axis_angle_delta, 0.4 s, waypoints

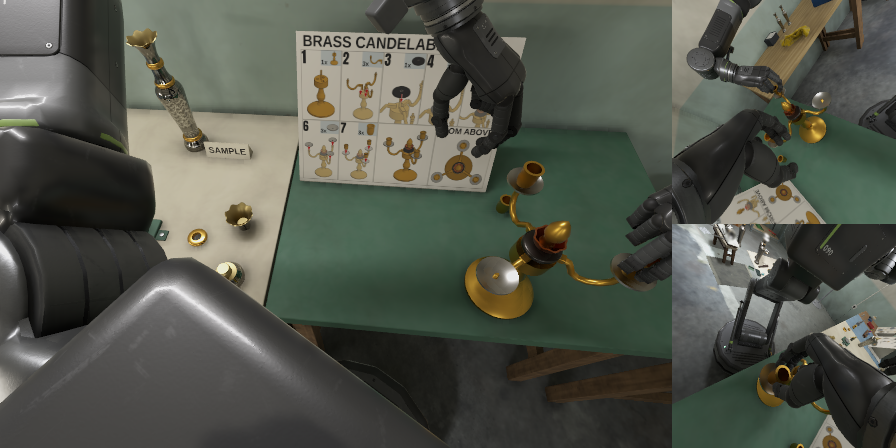R 436 -171 217, -1 0 -100, -90 44 1, 20, tips 14 29 124, 24 64 125, 6 64 125, -9 40 60, -21 39 54. L 426 100 293, 0 0 -100, -4 100 0, 36, tips 15 -21 124, 24 -73 126, 6 -72 125, -10 -40 66, -22 -39 59. Base. Head 35 57. Camera 70 41 608, 41 32 -85, 58 -82 -2

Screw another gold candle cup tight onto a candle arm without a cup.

right position: -0.1 -0.1 0.0; rotation: 0.00 -0.01 -1.00 51.0; gripper: 0.5; thumb: 0.2 1.2 -0.3; index: -0.1 -0.6 -0.2; middle: 0.0 -0.6 -0.2; ring: -0.1 0.1 -0.2; little: 0.0 0.1 -0.2
left position: 0.0 0.0 0.0; gripper: 3.6; thumb: 0.0 0.0 0.0; index: 0.0 0.0 0.0; middle: 0.0 0.0 0.0; ring: 0.0 0.0 0.0; little: 0.0 0.0 0.0
base: 0.0 0.0 0.0
